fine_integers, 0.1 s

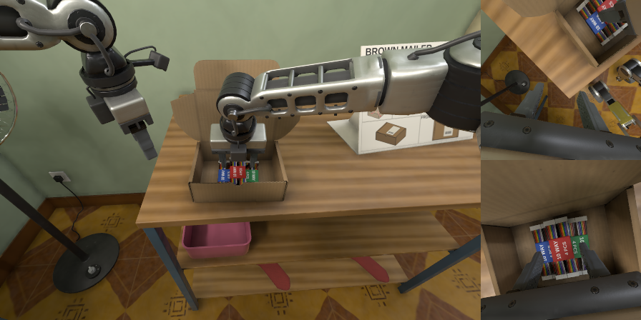R 503 5 62, 30 1 -95, 2 -100 0, 60. L 450 190 162, 12 0 -99, -79 -61 -9, 56. Base. Head 0 42. Camera 124 0 411, 74 0 -67, 0 -100 0
50277,485,6191,-30980,-288,-4722,5969,44951,18987,16212,-27648,13716,-1690,5618,0,0,0,-18,7338

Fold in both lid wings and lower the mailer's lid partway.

50187,292,10595,-31070,-444,-4595,5969,46762,19085,16614,-27034,14923,-1543,5617,-2,1,3,-24,7338
